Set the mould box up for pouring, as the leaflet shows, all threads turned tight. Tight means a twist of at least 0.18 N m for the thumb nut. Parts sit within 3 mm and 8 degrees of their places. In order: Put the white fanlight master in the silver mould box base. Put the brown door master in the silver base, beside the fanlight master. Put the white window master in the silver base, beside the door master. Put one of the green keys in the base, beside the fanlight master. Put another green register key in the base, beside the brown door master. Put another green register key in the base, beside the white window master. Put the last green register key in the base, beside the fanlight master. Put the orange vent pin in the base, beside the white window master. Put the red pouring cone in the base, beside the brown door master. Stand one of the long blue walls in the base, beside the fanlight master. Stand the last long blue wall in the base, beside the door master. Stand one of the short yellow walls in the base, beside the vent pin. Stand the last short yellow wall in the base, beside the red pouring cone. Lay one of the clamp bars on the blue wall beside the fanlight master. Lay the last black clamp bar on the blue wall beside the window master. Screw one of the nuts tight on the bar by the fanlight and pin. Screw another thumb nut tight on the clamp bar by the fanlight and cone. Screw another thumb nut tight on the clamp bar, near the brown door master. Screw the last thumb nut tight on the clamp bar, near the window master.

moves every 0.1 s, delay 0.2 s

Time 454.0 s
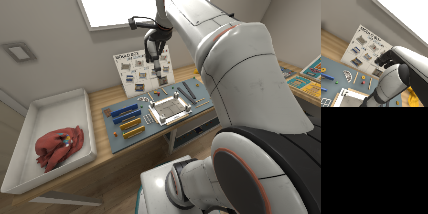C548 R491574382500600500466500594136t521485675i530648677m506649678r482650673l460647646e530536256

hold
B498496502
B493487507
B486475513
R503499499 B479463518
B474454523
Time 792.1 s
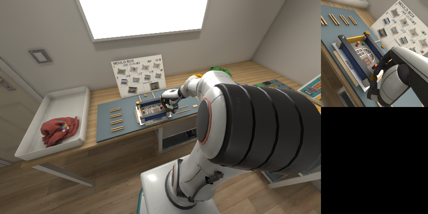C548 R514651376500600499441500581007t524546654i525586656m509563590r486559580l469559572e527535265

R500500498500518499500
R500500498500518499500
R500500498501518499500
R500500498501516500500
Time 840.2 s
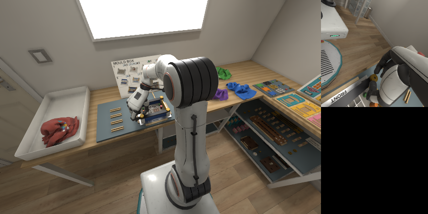C548 R469651360500600500435500424011t524543655i525589657m509561605r486557594l469555584e517541301

Rt500499499i500499499
Rt501502498i501497498m500501499r500500499
Rt501507497i501495497m500500496r500500496l501501497
Rt501508497i501493497m500500495l502501496
Rm500500495r500500496
R501499500500513500500m500500495r500500496l501501496
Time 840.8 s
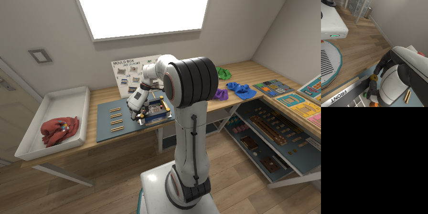C548 R469651360500600500435500424007t525545654i525585656m509562601r486557590l470556582e517541301

R501498500500536499500m500500496r500500496
R502498500500552500500t500507498m500500496r500501496l500500497
R502498500501556500500m500500496r500501496l500501497
R502498500502553500500i501493497m500500496r500501496l500501497
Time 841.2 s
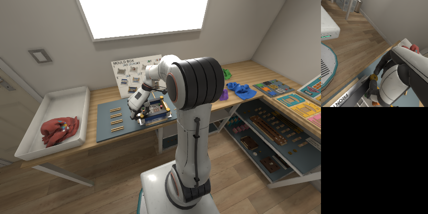C548 R469651360502600499413501451007t525545654i525585656m509562596r486557586l470557578e521538292

R502498500502546501500t501507498m500501496r499501496l500501497
R502498499502541501500
R502499499502535500500m500502498r499502498l500501498
R501498499502526500500
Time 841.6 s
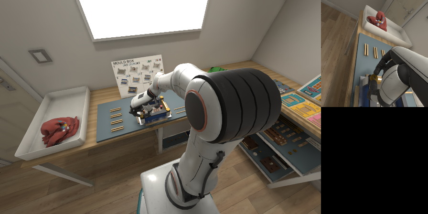C548 R470651361501600498403502524007t524545654i525585656m509562591r486558582l469558574e527535271

R501498499502519500500
R501499499502517500500m500500499r500502499l500501499
R501499499501518500500
R501499499501517500500
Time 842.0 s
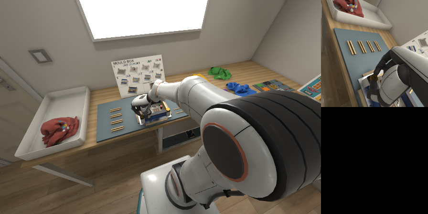C548 R470651361501600499418501558008t524546654i525585656m509564590r486560580l469559573e530535261

R501499499501517499500
R501499499500516499500
R501499499500515500500
R501500499500514500500
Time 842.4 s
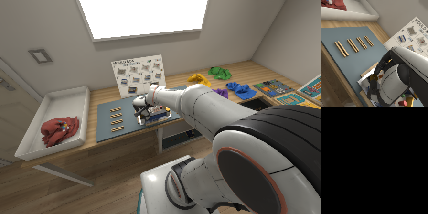C548 R470651361500600499438501579007t524546654i525586656m509564589r486561579l468560572e533536257

R501500499501513499500
R501499499501513499500
R501499499500513499500
R501499499500514499500
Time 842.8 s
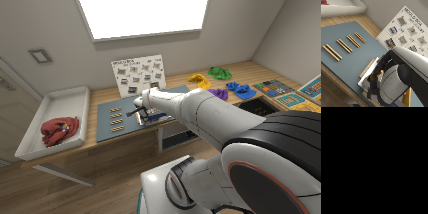C548 R470651361500600500453500588007t524546654i525586656m509564589r486561579l468560572e535536256

R501499499501514499500
R501499499501515500500
R501499499500519500500
R501499499500523499500
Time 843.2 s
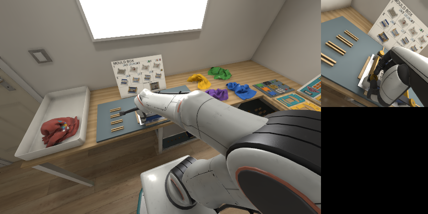C548 R470651360499600500475500597007t524546654i525586657m509564589r486561579l468560572e536536257

R501499499501524499500
R501499499501524499500
R501499499500530499500
R500500499499540499500
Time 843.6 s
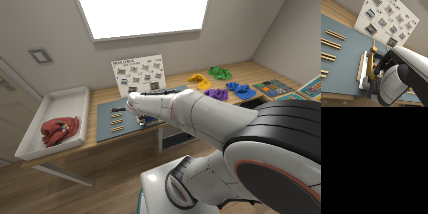C548 R470651360499600500505500600007t524546654i525586657m509564589r486561579l468560572e535535262

R500500498499548499500
R500500498500554499500
R499501498499557499500
R499501499499558499500
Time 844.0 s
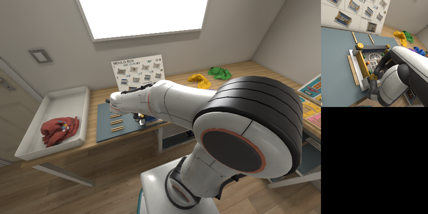C548 R471650360499600501571501570007t524546654i525585656m509564589r486561579l468560572e521535275

R499501499498557499500
R499501499498558499500
R499501499498558500500
R499501500499558500500
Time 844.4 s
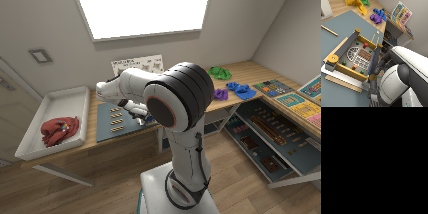C548 R470650359500600501600500502007t524546654i525585656m509564589r486561579l468560572e504541292

R499501500499558501500
R499501501499558501500
R500501501499558501500t501504499i501495498
R500501501499559501500t500501500i500499500
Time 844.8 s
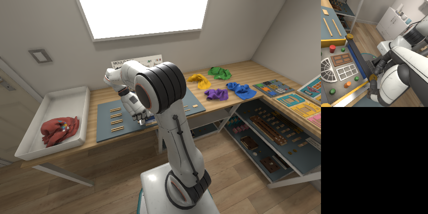C548 R470650359501600501566500425007t524546654i525585656m509564589r486561579l468560572e502547306

R501501501500544502500t500499500i500501500
R502501499500499502500t500499500i500502500
R502501498500460502500t501498500i500502500
R500501498499443501500t500497500i499503500
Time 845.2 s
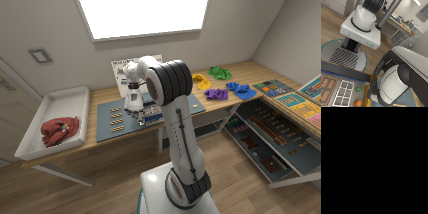C548 R469650360502600501503501400008t524545654i525586656m509564589r486561579l468560572e506547309

R501500498499441500500t499495501i499504500
R502499498500440499500
R502499499500442499500t500498500i500503500m500499504r500499502l500499502
R502499499500441499500t500501500m500498509r500499505l502496504
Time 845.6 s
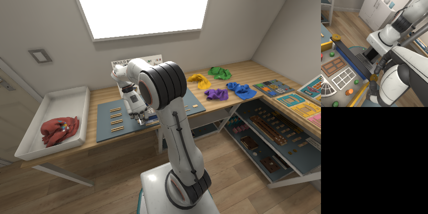C548 R470651359499600500582501442016t524540655i524591656m509564589r486561579l468560572e501545302

R502499500500441499500i500501500m500498512r500498505l501498506
R503498500500441500500t500501500m500499510r500498509l501497505
R503498500500442500500m500500507r500499506l501499507
R502498500501441500500r500501505
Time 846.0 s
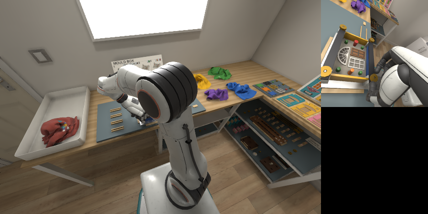C548 R470651359500600499599500515015t524541655i525592656m509561599r486559585l469557577e509538287

R502498501501442500500m500501502r500500503l500501504
R502499500501447500500l500500502
R501499500501450500500r500499502l500500502
R501499500501459501500r500499502
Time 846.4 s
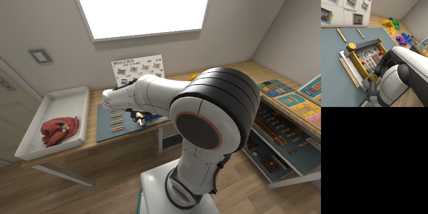C548 R471651360500600498553501585015t524541655i524593656m509562605r486559592l469556583e527535270

R502498501501469501500
R501499500501475501500m499500501
R501499500501476501500
R501499500500477501500
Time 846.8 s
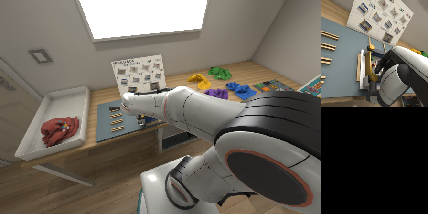C548 R470651360501600499500501600015t524541655i524593656m509562605r486557594l469556585e535536260

R501499501500480500500
R501499501501484500500
R501499500500486501500
R501499500500486501500
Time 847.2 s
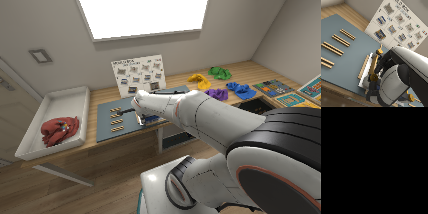C548 R470651360501600500467501594015t524541655i525593656m508562605r486557594l469556585e536536256

R501500501500486501500
R501500501500487501500
R500500501500487501500
R500499500500486500500
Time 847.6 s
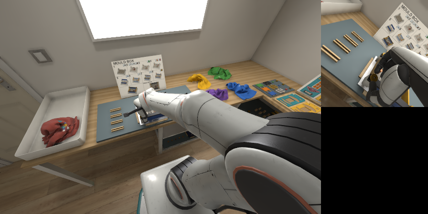C548 R470651360501600500451500587015t524541655i525593656m508562605r486557594l469556585e535536256

R500499500500486500500
R500499500500485501500
R500500501500483501500
R500500501500482500500
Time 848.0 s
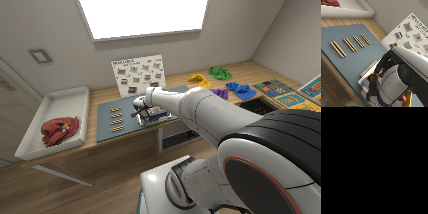C548 R471651361501600500434500575015t524541655i525593656m508562605r486557594l469556585e532536258

R500500500499482500500
R500499500499483501500
R500500501500482501500
R500500500500475500500
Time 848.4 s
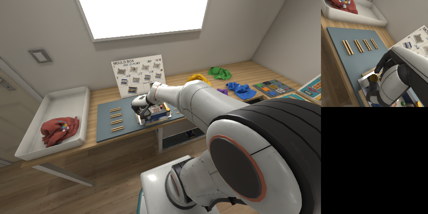C548 R470651361501600500415501552015t524541655i525593656m508562605r486557594l469556585e529535263

R500500500499467500500
R500500500499462500500t500501500i500498500
R500501500499456500500i500498499m500500499l501500499
R500501499499450500500i500499500m501500500l501500500
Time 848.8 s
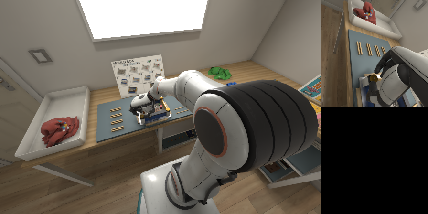C548 R470651361501600501401501516015t524541655i525593656m508562605r486557594l469556585e526535276

R500501499498445499500t500501499i500498499
R500501499498444499500t500504499i500496499m500500497r500500497l500500498
R500501499498460499500t500499500i500500501m500500499r500500499l500500499
R500501499498483499500t500501500i500499500m499500501
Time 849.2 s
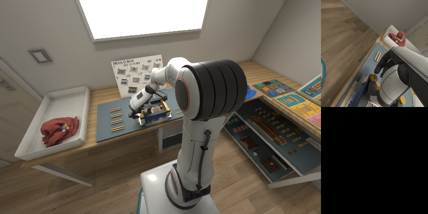C548 R469651360499600502424501434012t524543654i525590656m509562604r486557593l470556584e519540297

R501500499t500499501i500501501r500500502l500500501
hold
Rt500501500i500499500m500500501
Rt500505500i500495500
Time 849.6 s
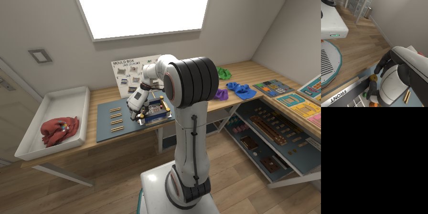C548 R469651360500600500435500424012t524543655i525590657m508562605r486557593l470556584e517541301

hold
Rt500499500i500495500
Rt500499499i500499499
Rt501503498i501496498m500500498r500500498l501500499
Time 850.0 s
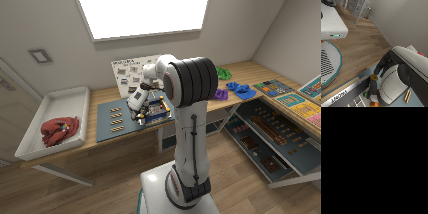C548 R469651360500600500435500424009t524544654i525587657m509561605r486557594l470556584e517541301

Rt501507498i501494497m500499495r500500496l501501496
Rt501508498i501493497r500500496
Rm500500495r500500496l501501496
R501499500500517499500t500507497i501493497m500500495r500500496l501501497
R502499501500541499500r500500496l500501497
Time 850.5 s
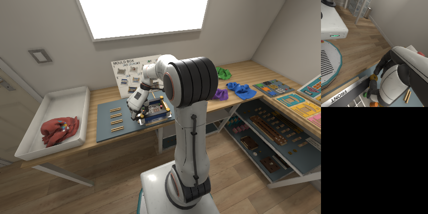C548 R469651360500600500433500426006t525546654i525585656m509561599r486557589l470557580e517541301

R502499501500554500500m500500496r499501496l500501497
R503499500501556500500t501507498m500500496r499501496l500501497
R503499500502552500500
R503499500502544501500m500501496r500501496l500501497
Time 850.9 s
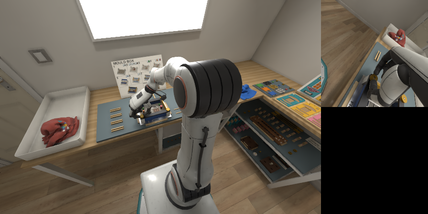C548 R470651361502600498400502495006t524546654i525586656m509561594r486558584l469558576e523536285

R502499499502540501500
R502499499502533500500
R502499499502525500500m500502498r500502498l500500499
R501499500502520500500
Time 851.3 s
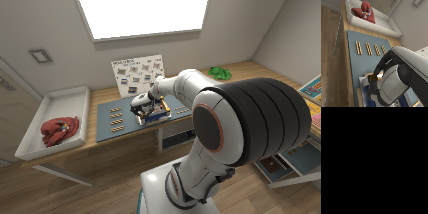C548 R470651361501600498410502544006t524546654i525586657m509562591r486558581l469559573e528535268

R501499499501518500500
R501500499501518500500
R501500499501517499500
R502500499501517499500
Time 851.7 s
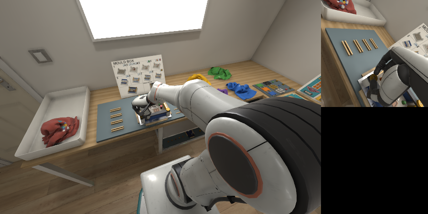C548 R471651361500600499428501570007t525546654i525586657m509564589r486560579l469559573e531535260

R501500499501516500500
R501500499500514500500
R501500499500514500500
R501500499500514499500
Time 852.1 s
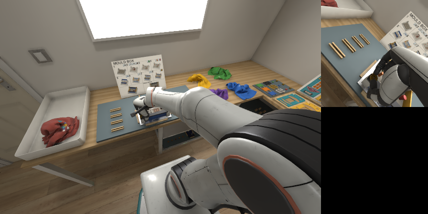C548 R470651361500600499444500583007t524546654i525586657m509564589r486560579l469559573e534536256

R501500499500513499500
R501500499500513500500
R501500499500514500500
R501500499500514500500
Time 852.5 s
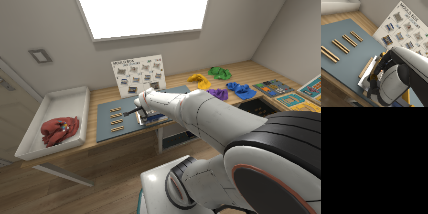C548 R470651360500600499461501592007t524547654i525586657m509564589r486560579l469559573e536536256

R501500499500517500500
R501500499500521499500
R501500499501523499500
R501500500501523499500
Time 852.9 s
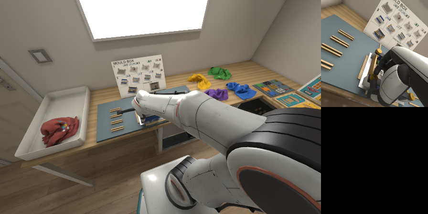C548 R470651360499600499490501599007t524547654i525586657m509564589r486560579l469559573e536536258

R501499500500524500500
R501500499500531500500
R501500499500541499500
R500500499499548499500
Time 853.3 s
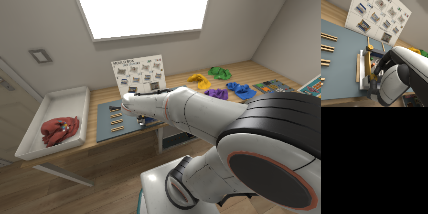C548 R471651360499600500525500597007t525546655i525585657m509564589r486560579l469559573e532535265

R500501498499553499500
R499501498499556499500
R499501499499558500500
R499501499498558500500
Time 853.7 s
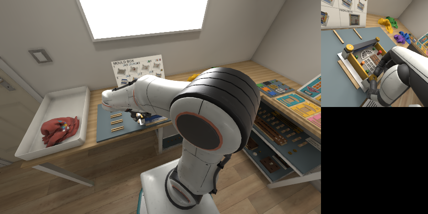C548 R471650360500600501586500552007t524546655i525585656m509564589r486560579l469559573e515536280

R499502499498558500500
R499502500498559501500
R499502500499558501500
R499502501499558501500
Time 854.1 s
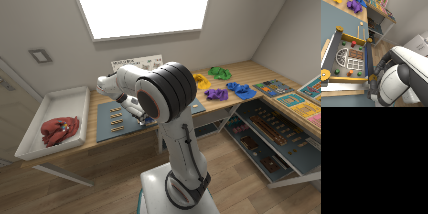C548 R470650359501600502595500467007t524546655i525585656m509564589r486560579l469559573e502543297

R500502501499557502500
R500502501499558502500t501504498i501496498
R501501502499557502500t500501500i500499500
R501501501499540502500t500499500i500501500
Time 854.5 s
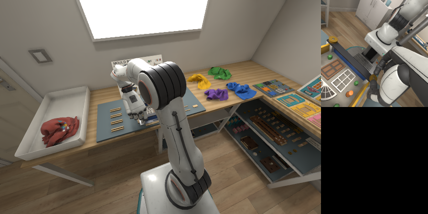C548 R469651359503600501525500403007t524546654i525585656m509564589r486560579l469559573e503547308

R502501500500496503500i499502500
R502501498500458503500t501498500i500502500
R500500498500443502500t501497500i500503500
R500500498499441501500t500495501i500505500m500499505r500499502l501498503
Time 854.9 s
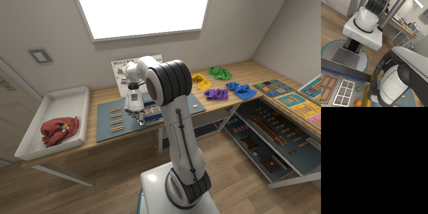C548 R470651359500600501541500409011t524543654i525587656m509564589r486560579l469559572e504547308

R501500498499440500500i499504500m500499508r500499505l501497504
R502499499500440499500t500499500i499503500m500499508r500499505l501498508
R502498499500441499500m500500509r500498509l501499505
R502499500500441500500m500500508
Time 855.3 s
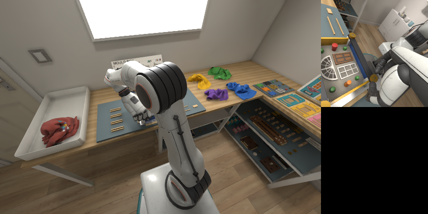C548 R470651359500600500597500474016t524540655i524592656m509562597r486559585l469556579e501544298

R502499500500442500500m500500506r500499507l500500502
R502499500500442500500r500500503l500500502
R502498500500441500500m500500502r499500503l500500502
R502499500500443500500l501500502
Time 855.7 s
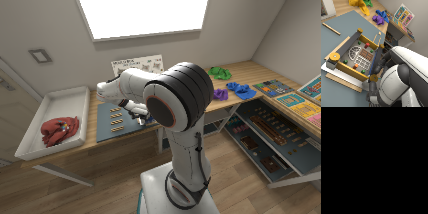C548 R471651360500600499588500548015t524540655i524593656m509562604r486557592l469556581e513537282

R501499500500446501500r500500501l501500502
R501499500500450501500
R501498500501460501500l500499501
R501499500501470501500
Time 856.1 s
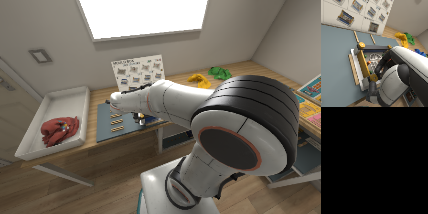C548 R471651360501600498519501598015t524541655i524593656m509562605r486557594l470556584e531535266

R501499500501476501500
R501499500500477501500
R500499500500477502500
R500499501500480502500
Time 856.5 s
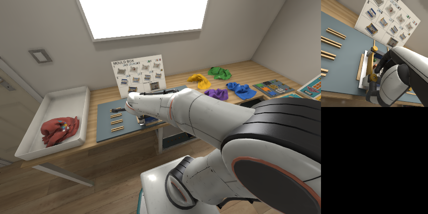C548 R470651360501600499482501598015t524541655i524593656m509562605r486557594l469555584e536536259

R501499501501484501500
R501499501501486501500
R501499500500487501500
R501499501500487501500
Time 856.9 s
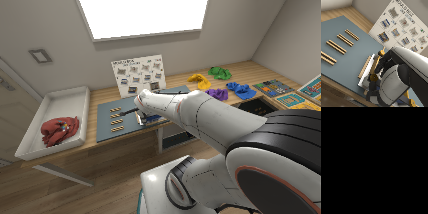C548 R470651360501600500459500591015t524541655i524593656m509562605r486557594l469555584e536536256

R500499501500487501500
R500499501500486501500
R500499501500486500500
R500500501500486500500
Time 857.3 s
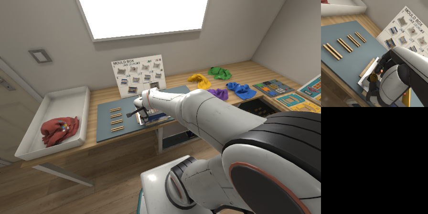C548 R471651361501600500442500581015t524541655i524593656m509562605r486557594l469555584e534536256

R500500500500484501500
R500499500500482501500
R500499500500482501500
R500500500499483500500
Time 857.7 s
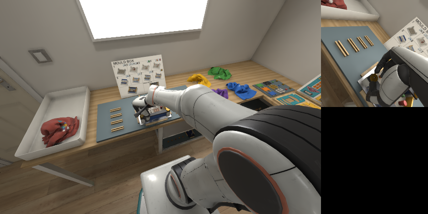C548 R470651361501600501426500567015t524541655i524593656m509562605r486557594l469555584e531535259

R500500501500483500500
R501500501500482500500
R501500500499474501500
R500500500499466500500
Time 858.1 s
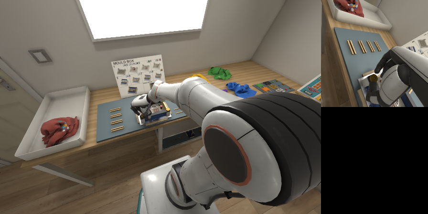C548 R470651361501600501409501541015t524541655i524593656m509562605r486557594l469555584e529535265

R499500500499462500500t500502500i500498500
R499500500499456500500
R500501499499449500500t500501500i500499500
R500501499498444499500t500501500i500498500
